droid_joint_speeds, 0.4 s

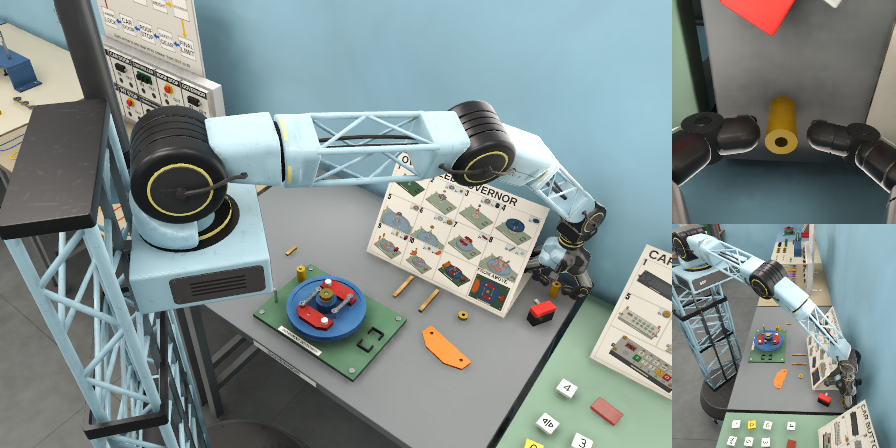R joints -3 92 15 44 -18 42 -115, 925 135 28, 7 5 -100, -64 77 -1, 32, tips 0 -29 157, 30 125 156, 0 26 160, -30 124 157. Torso joints 812. Base. Camera 132 -741 1151, 17 73 -66, 97 -22 0

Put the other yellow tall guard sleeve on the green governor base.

[0.00, 0.00, 0.00, 0.00, 0.00, 0.00, 0.00, 0.86, 0.000, 0.013, 0.000, 0.000, 0.000, 0.000, 0.000, -0.018, 0.000, 0.000, 0.000, 0.000, 0.000, 0.000, 0.000, 0.000]
